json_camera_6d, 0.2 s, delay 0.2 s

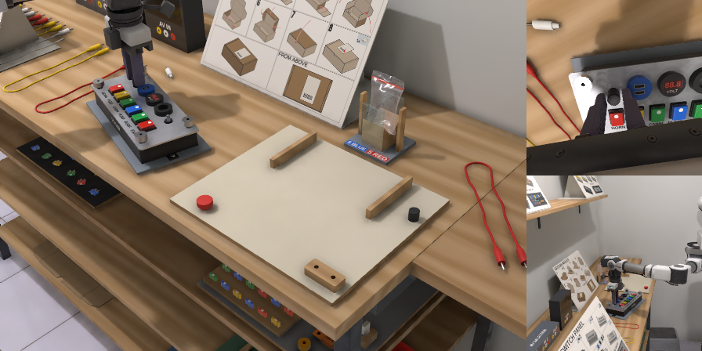R -262 -203 1398, 3 80 60, 58 47 -66, 24. Base. Camera 736, -4 -80 -60
{"arm": {"position": [-0.262, -0.203, 1.398], "rotation": [0.816, -0.365, 0.448, 0.577, 0.475, -0.664], "gripper": 0.024}, "base": [0.000, 0.000, 0.000]}

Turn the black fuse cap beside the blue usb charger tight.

{"arm": {"position": [-0.261, -0.204, 1.398], "rotation": [0.399, -0.556, 0.729, 0.916, 0.214, -0.339], "gripper": 0.024}, "base": [0.000, 0.000, 0.000]}
